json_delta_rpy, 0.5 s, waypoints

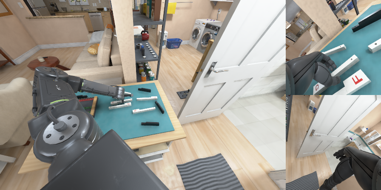R 518 -216 1413, 0 0 -100, 100 0 0, 81, tips 13 -10 103, 18 89 104, 3 90 105, -11 90 102, -24 88 86. L 377 509 852, -1 0 -100, -53 -85 0, 25, tips 12 -21 104, 18 -58 105, 3 -58 105, -10 -58 102, -23 -61 92. Base. Head 42 46. Camera 113 55 1432, 52 46 -72, 67 -74 0

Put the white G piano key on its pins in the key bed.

{"right": {"position": {"x": -0.2, "y": 0.0, "z": 0.1}, "rotation": {"roll": 0.1, "pitch": 0.0, "yaw": 0.0}}, "left": {"position": {"x": 0.0, "y": 0.0, "z": -3.9}, "rotation": {"roll": 0.0, "pitch": -0.1, "yaw": 0.0}, "grip": 0.11, "thumb": {"thumb_x": 0.1, "thumb_y": -7.8, "thumb_z": 0.0}, "index": {"index_x": 0.0, "index_y": 9.3, "index_z": 0.0}, "middle": {"middle_x": 0.0, "middle_y": 9.2, "middle_z": 0.0}, "ring": {"ring_x": 0.0, "ring_y": 9.3, "ring_z": 0.0}, "little": {"little_x": -0.1, "little_y": 10.0, "little_z": 0.0}}, "base": {"forward": 0.0, "left": -0.1, "turn_left": 0.0}}
